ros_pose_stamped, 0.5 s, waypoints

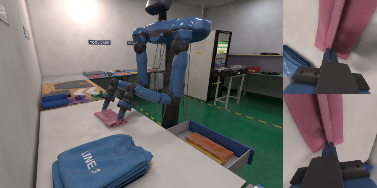R 460 -208 822, 47 1 -88, 88 2 47, 4. L 458 37 824, 47 1 -88, -88 -2 -47, 5. Base. Camera 898 840 1278, -59 -75 -29, -78 62 -1
right_pose: {position: {x: 0.4600, y: -0.2078, z: 0.8221}, orientation: {x: 0.679, y: 0.693, z: 0.171, w: 0.170}}
right_gripper: {position: 0.0044}
left_pose: {position: {x: 0.4580, y: 0.0370, z: 0.8242}, orientation: {x: -0.693, y: 0.679, z: -0.172, w: 0.172}}
left_gripper: {position: 0.0054}
base: {forward: 0.0000, left: 0.0000, turn_left: 0.000}

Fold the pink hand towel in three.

right_pose: {position: {x: 0.4583, y: -0.2081, z: 0.8158}, orientation: {x: 0.679, y: 0.693, z: 0.172, w: 0.171}}
right_gripper: {position: 0.0000}
left_pose: {position: {x: 0.4558, y: 0.0370, z: 0.8166}, orientation: {x: -0.693, y: 0.679, z: -0.171, w: 0.172}}
left_gripper: {position: 0.0068}
